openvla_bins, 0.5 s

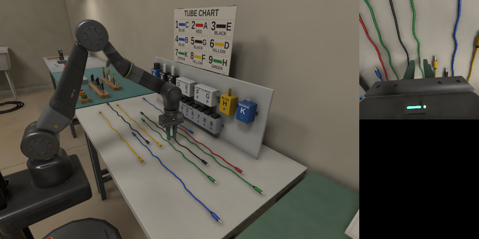R -40 84 967, -2 89 45, -85 22 -48, 22. Base. Camera 1422, 1 -89 -45

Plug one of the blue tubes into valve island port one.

127 136 132 128 128 128 37 128 128 128
